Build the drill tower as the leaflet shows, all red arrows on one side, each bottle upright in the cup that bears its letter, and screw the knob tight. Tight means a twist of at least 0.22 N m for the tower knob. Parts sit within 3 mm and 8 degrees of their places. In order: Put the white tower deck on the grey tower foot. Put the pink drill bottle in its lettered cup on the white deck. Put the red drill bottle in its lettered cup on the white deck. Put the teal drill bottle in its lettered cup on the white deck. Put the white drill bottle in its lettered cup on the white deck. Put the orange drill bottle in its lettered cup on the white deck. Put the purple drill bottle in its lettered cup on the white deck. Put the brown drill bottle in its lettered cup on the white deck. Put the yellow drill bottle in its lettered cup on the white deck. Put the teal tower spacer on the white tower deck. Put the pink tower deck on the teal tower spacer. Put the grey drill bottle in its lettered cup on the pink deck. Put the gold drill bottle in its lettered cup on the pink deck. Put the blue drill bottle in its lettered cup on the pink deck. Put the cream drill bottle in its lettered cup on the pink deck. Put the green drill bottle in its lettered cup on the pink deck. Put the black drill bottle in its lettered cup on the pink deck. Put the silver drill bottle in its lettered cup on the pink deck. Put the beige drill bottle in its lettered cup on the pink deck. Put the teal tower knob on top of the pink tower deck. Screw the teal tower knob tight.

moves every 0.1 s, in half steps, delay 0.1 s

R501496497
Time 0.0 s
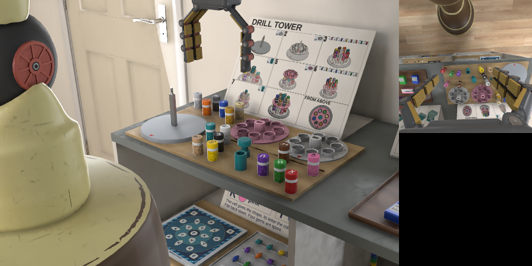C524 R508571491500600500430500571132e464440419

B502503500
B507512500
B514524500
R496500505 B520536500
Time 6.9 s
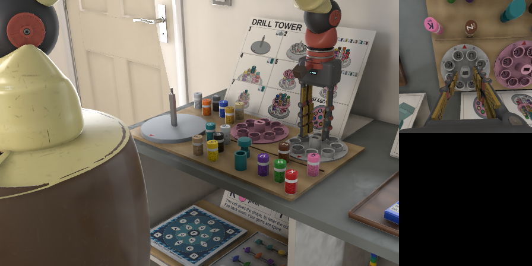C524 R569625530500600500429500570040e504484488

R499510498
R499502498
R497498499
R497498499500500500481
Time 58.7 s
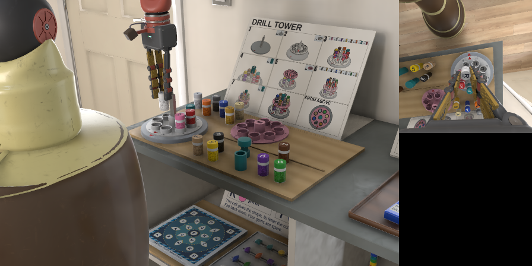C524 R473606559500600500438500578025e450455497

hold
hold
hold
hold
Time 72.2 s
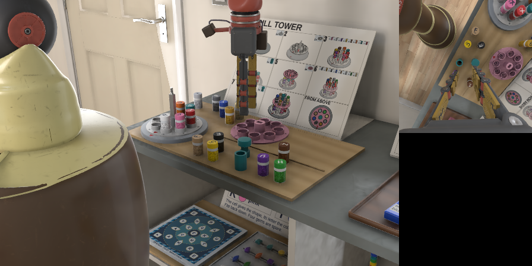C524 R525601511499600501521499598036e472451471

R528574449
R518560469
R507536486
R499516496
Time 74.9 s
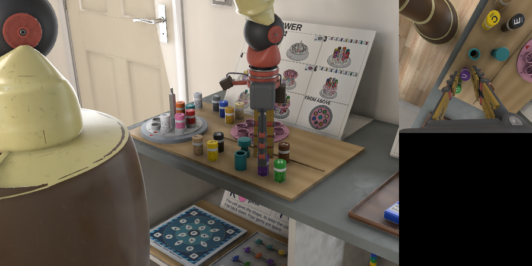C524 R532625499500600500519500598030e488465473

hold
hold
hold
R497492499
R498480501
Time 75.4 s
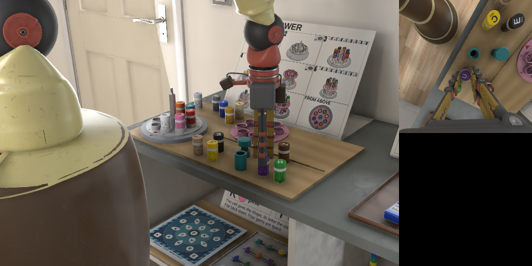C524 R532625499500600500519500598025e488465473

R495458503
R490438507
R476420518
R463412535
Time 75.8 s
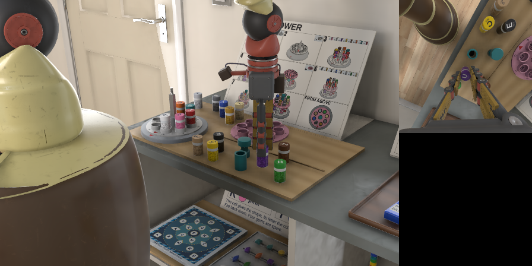C524 R531618500500600501519499598025e484460472

R445414554498498501500
R431424569
R421444580
R417466580
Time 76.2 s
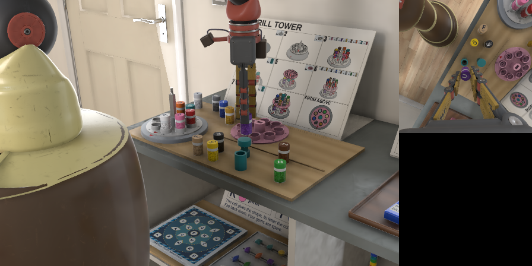C524 R521601510501600500518500598025e469450471

R415484582
R416494583
R415498584
R414498583501498502500
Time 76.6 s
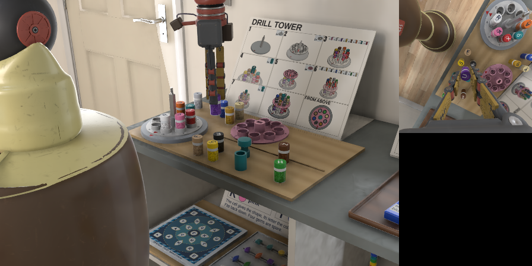C524 R504597527501600499518501598025e460447477

R415498582
R415500582
R415498582
R417498580
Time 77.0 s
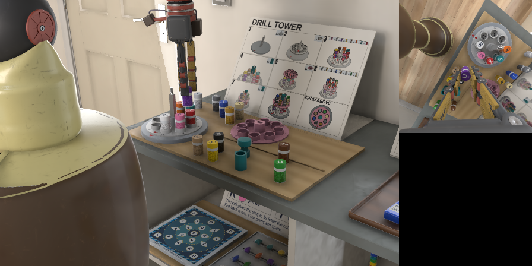C524 R487597545501600499518501598025e453449485

R422498577504498502500
R429502567
R445512551
R461522536
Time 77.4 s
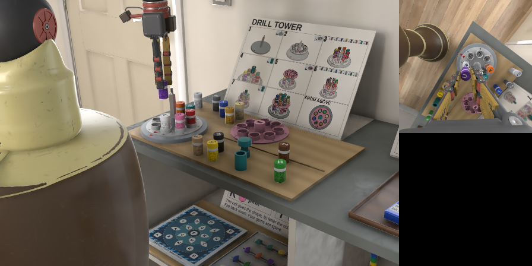C524 R471597561501600500517500599025e447451493

R479534519
R490538507
R496528501
R498514497
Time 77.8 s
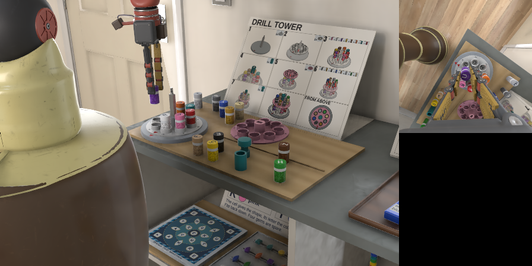C524 R465604566500600500517500599025e446456500

hold
R499498496
hold
hold
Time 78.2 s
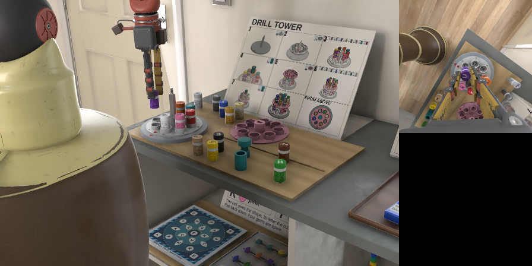C524 R465606566500600500517500599025e446457501

hold
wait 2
R501496494
hold
hold
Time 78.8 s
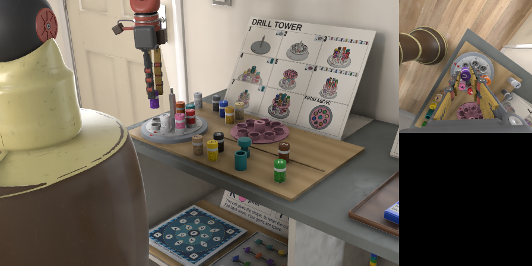C524 R465606566500600500517500599025e446457501

hold
R499506498
R499516498
R501532497
R501544497
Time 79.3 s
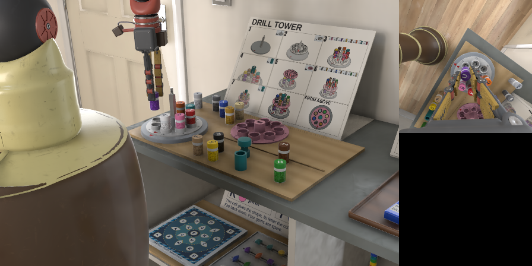C524 R465608566500600500517500599025e446458502

R501548497
R501540497
R501530497
R499522496
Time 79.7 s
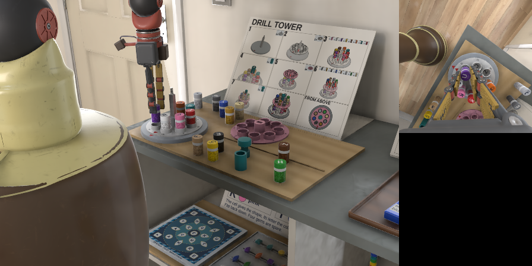C524 R466617566500600500517500599025e448464507

R499512496
R499506496
R501500497
hold
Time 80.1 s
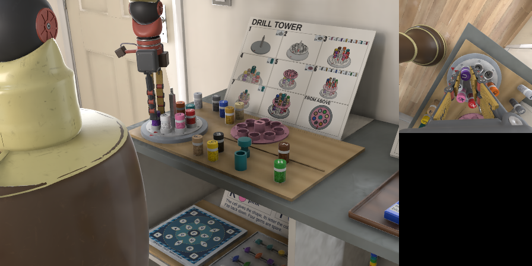C524 R465621566500600500517500599025e449466509

hold
R501500497500500500514
R501500497500500500511
hold
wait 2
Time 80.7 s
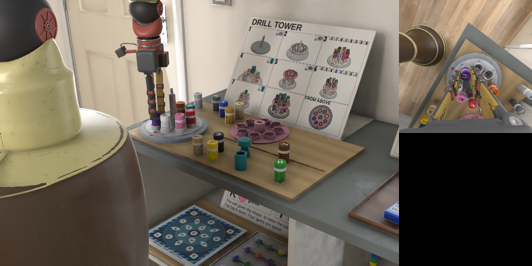C524 R466621566500600500517500599025e449466509

hold
hold
hold
hold
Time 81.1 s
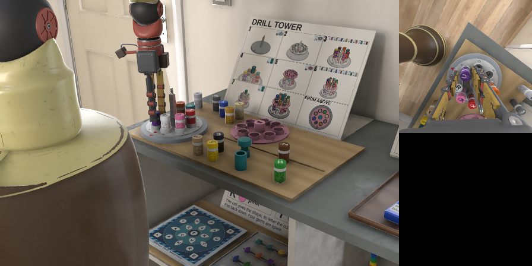C524 R466622566500600500517500599036e449466509

R499496498
hold
hold
hold
R501490497
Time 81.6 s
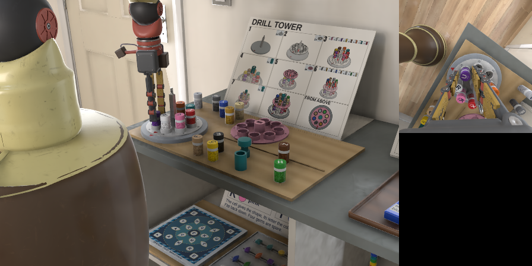C524 R465622566500600500517500599036e449466509

R501480497
R501456497
R499436496
R501418497
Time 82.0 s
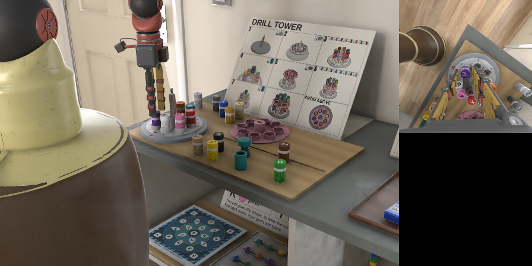C524 R466616566500600501517500599036e448464507

R502414496
R512422492
R524442482
R545464470
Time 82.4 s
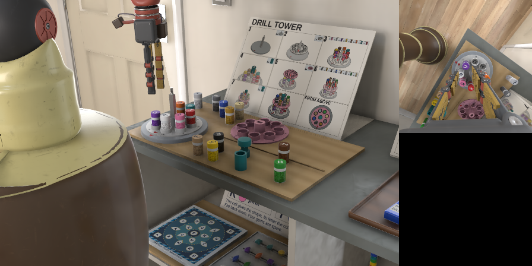C524 R467600565500600501517499599036e446454498

R562482456
R580494443
R593496437
R598498431
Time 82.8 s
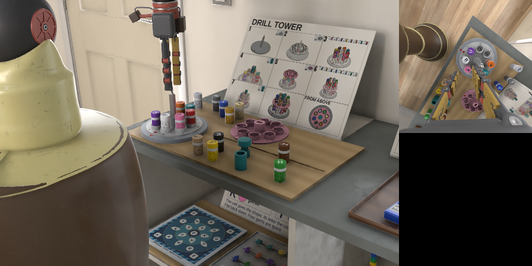C524 R481597556499600501517499599036e450451492

R600496430
R600496430
R598496431
R598498431
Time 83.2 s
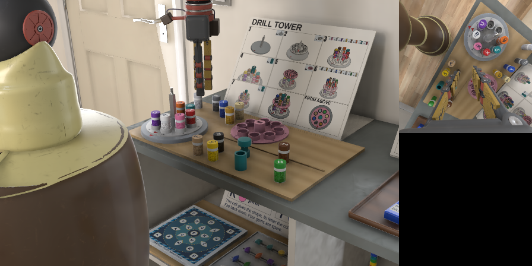C524 R501597542499600501517499599036e460450485

R601498432
R601498432499498498500
R601502432
R598516431
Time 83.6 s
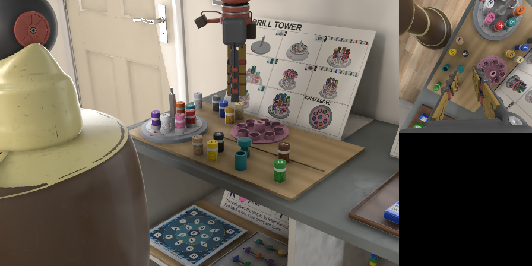C524 R522597528499600501516499599036e469451479

R593534434
R582558442
R568574454
R545574467
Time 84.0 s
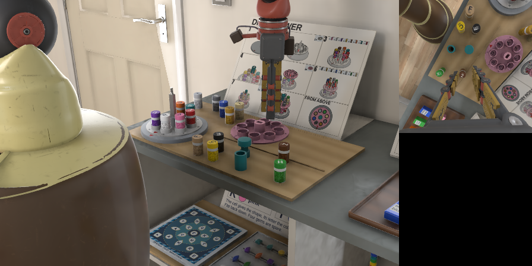C524 R540606516499600501516499599036e482457477

R525560480
R510536490
R501516497
hold
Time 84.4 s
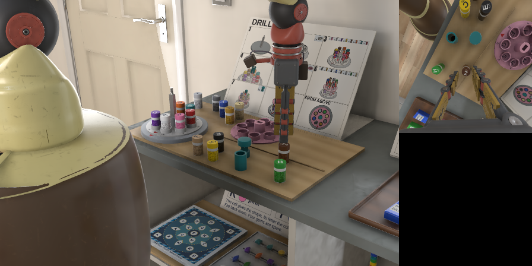C524 R546618512499600500516500599036e491466478

hold
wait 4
R497498499
hold
hold
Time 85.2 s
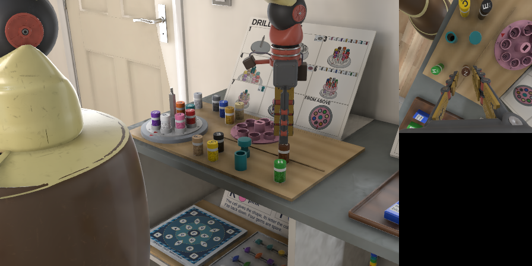C524 R546618513500600500516500599036e491466478

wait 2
R500498500
R501506502
R501516502
R500526500
R499530498
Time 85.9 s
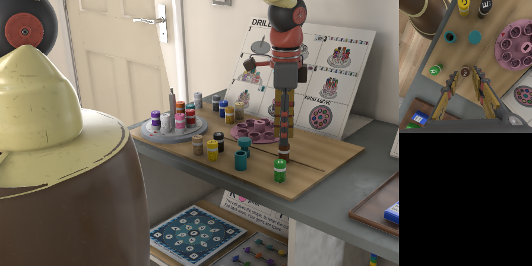C524 R546620513500600500516500599036e492468479

R497524499
R496514498
hold
R499498498
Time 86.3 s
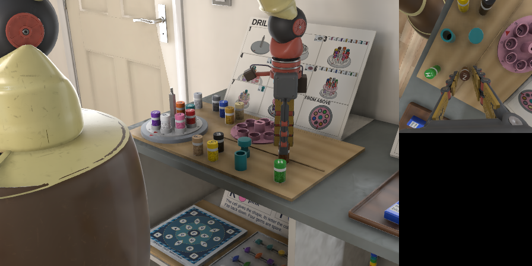C524 R546625513500600500516500599036e494471480

hold
R500496500500500500481
hold
hold
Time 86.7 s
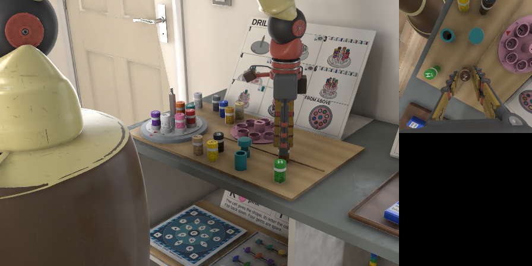C524 R546625513500600500516500599036e494471480

hold
hold
hold
hold
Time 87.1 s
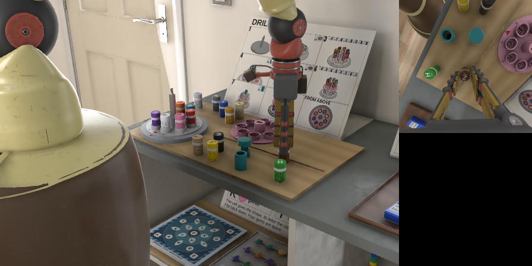C524 R546625513500600500516500599027e494471480

hold
hold
hold
R494490502500500500490
R487478509
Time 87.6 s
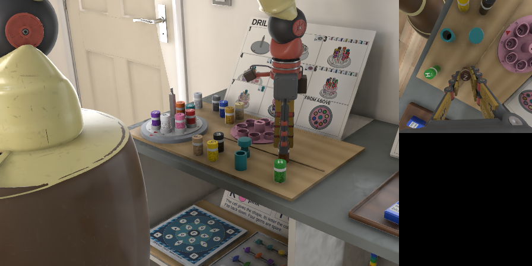C524 R546625513500600500516500599025e494471480

R471454525499498498500
R455432540
R437412560500498500500
R421406573501496502500
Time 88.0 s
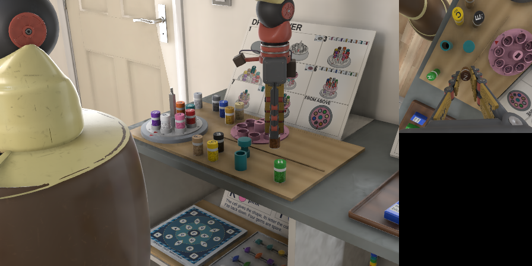C524 R538613521501600500515500599025e484462482

R411404579
R411406582
R410418585499496503500
R410436585
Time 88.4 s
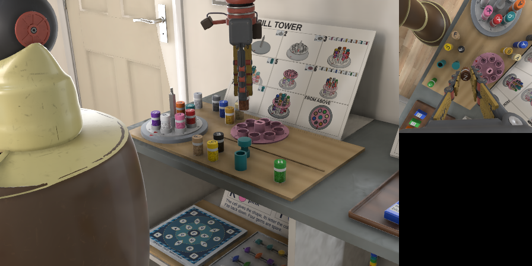C524 R522596536501600500513500599025e471454483

R410460585501496502500
R411480582
R409492583501496502500
R409496583
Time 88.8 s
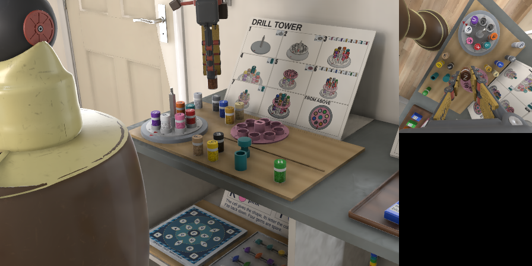C524 R501589556501600500510500599025e459451489

R409498583501496502500
R411498582
R415500577502496503500
R423500572
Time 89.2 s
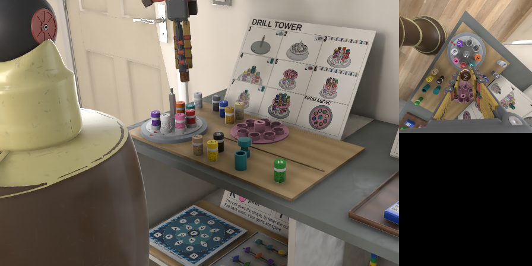C524 R484589572501600499508501600025e453453496

R439504556
R455514540501498502500
R475538520
R488558508
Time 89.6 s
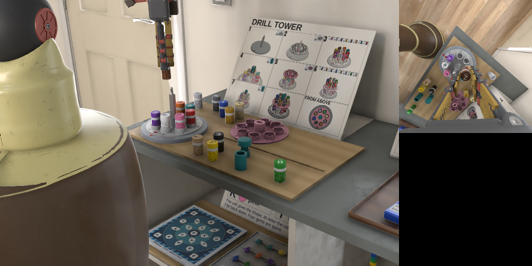C524 R473592583500600499506500600025e448456504

R497566499
R501558497
R499538496
R499516496
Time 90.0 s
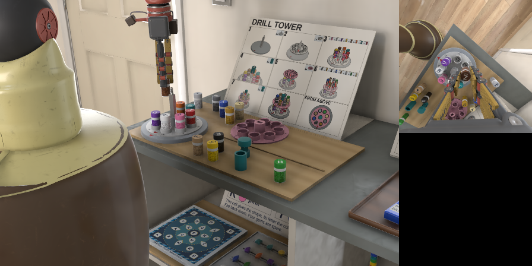C524 R472605584500600500506501600025e449463510

hold
hold
R501496497
hold
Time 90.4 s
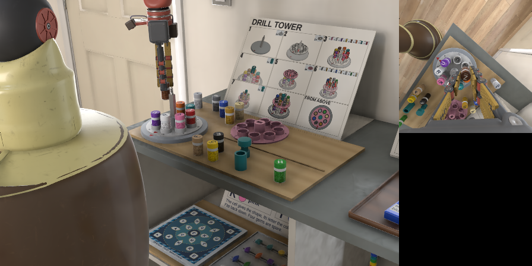C524 R472606583500600500506500600025e450464511

hold
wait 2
R501496494
hold
hold
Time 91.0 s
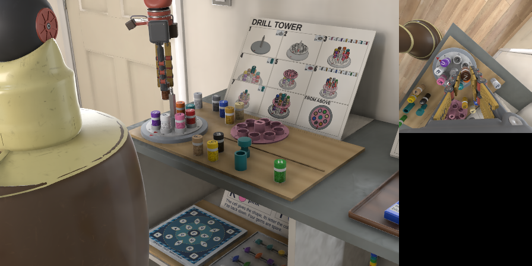C524 R472606583500600500506500600025e450464511

hold
R501504497
R501516497
R499532496
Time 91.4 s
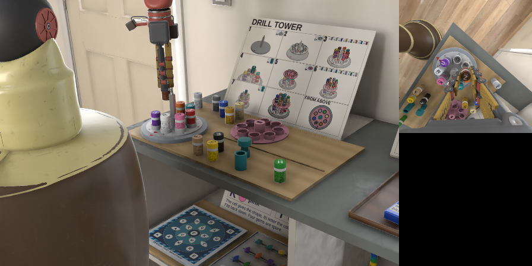C524 R472607583500600500506500600025e450464511

R499544496
R499546496
R499540498
R501532497
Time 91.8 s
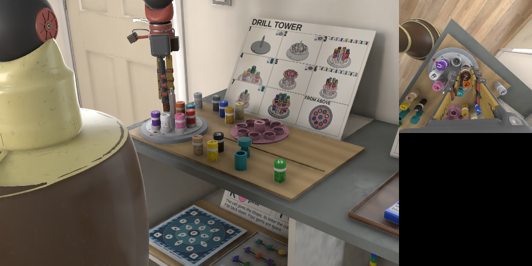C524 R472616583500600500506500600025e451469515

R501522497
R499512496
R499506496
hold
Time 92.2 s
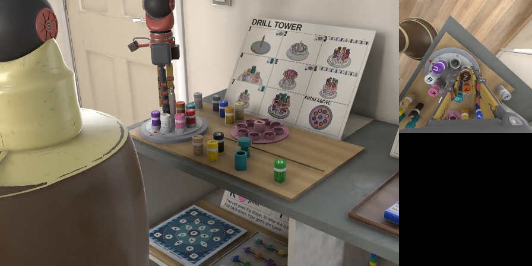C524 R472621583500600500506500600025e452473517

hold
R499500498500500500515
R499500498500500500511
hold
hold
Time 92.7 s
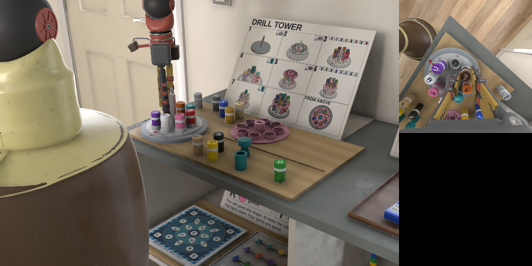C524 R472621583500600500506500600025e452473517

R501498497
hold
hold
hold
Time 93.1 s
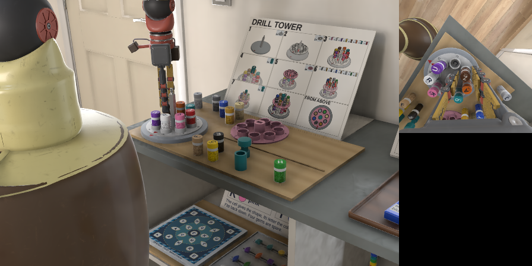C524 R472622583500600500506500600036e452473517

hold
R501490497
R501478497
R501456497
R499436498
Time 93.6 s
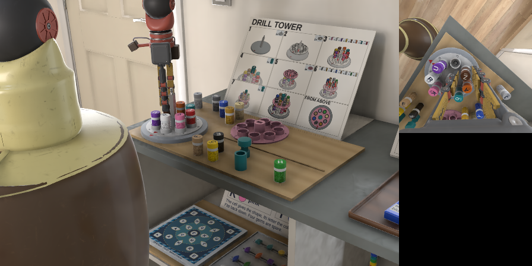C524 R472620583500600500506500600036e452472516

R501420497
R501414494
R505422487500496500500
R512438475500490500500
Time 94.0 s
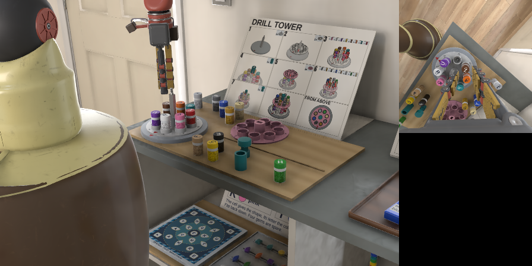C524 R472604583500600501506499600036e449461508

R522462454498482501500
R533482432498474501500
R543492413498466501500
R549494401499460498500
